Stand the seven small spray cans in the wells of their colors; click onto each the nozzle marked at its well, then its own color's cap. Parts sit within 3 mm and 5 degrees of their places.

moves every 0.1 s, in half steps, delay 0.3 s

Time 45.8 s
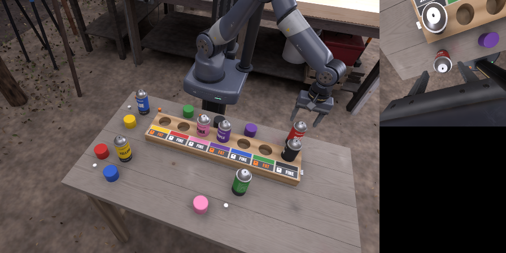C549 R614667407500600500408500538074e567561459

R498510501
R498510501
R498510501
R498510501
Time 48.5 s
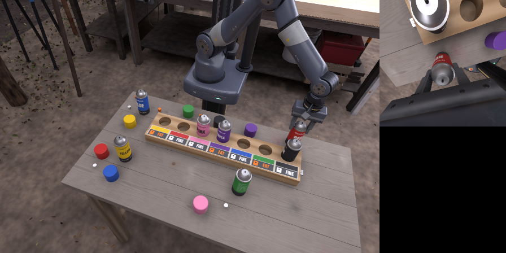C549 R614678408500600500408500538051e570565455

R439408509
R422418510
R410430512
R404444513
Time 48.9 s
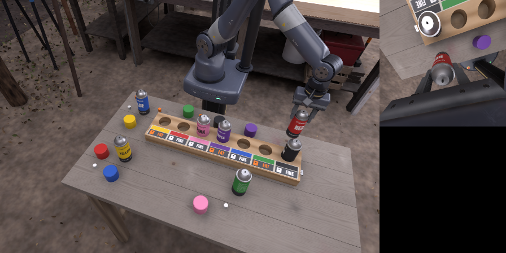C549 R608661408500600499408500538051e562557462

R398452513
R396464514
R391472514
R389478514
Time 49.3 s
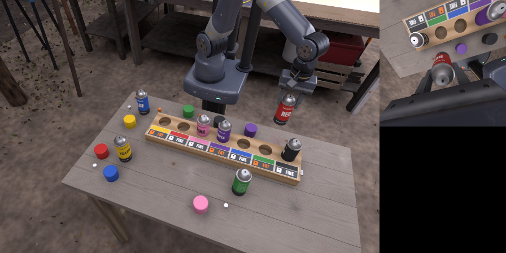C549 R589645411500600499408500538051e547548473

R387480515
R386484516
R387488515
R387488513
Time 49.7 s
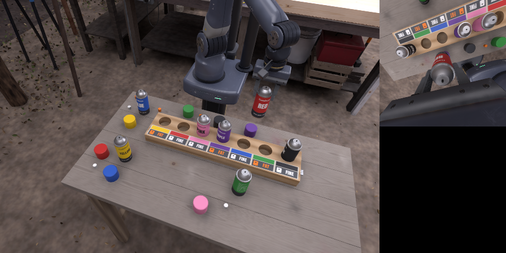C549 R566639414500600499408501538051e536544484

R385488514
R385490514500500500500
R387492513
R385496514
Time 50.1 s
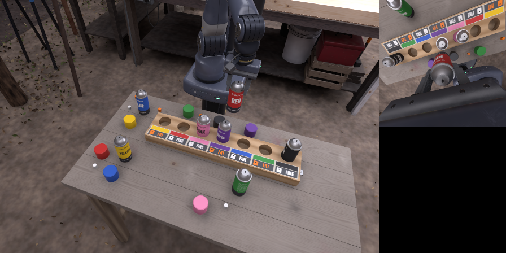C549 R542636418500600499408501538051e530543494

R389506514
R393528513501500502500
R405552510
R436580506
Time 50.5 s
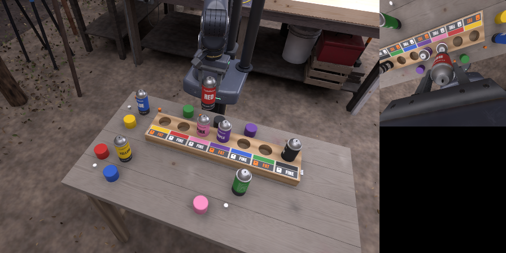C549 R518635421501600499408501538051e529543498

R468598502
R487596501
R496578501
R500554500
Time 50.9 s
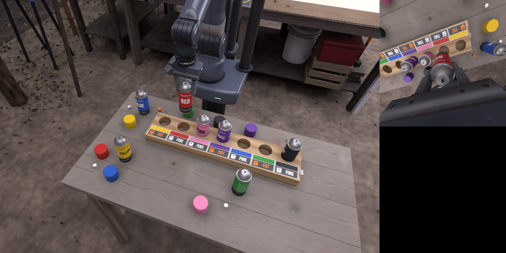C549 R499645424501600500408501538051e526543490

R500536500
R500518500
hold
hold
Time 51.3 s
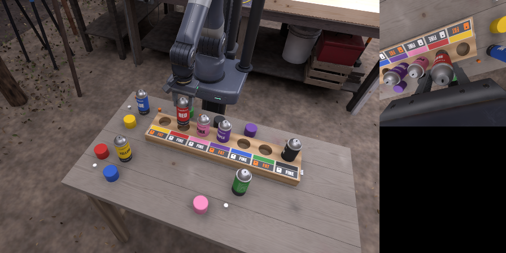C549 R497663424500600500408500538051e521545479

hold
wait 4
R501508502
R501518502
R500526500
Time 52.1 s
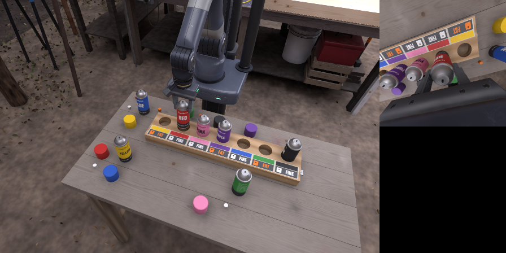C549 R497665424500600500408500538051e520546477

R500530500
R501532502
R501530502
R501524502
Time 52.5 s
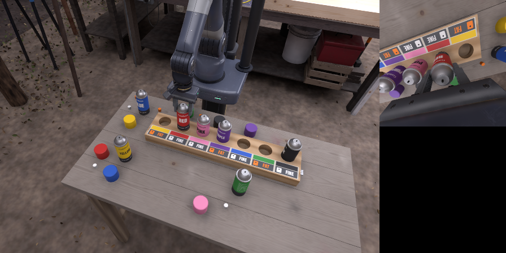C549 R498670423500600500408500538051e519547474

R499520503500500500519
R498512501
R500506500
R500502500
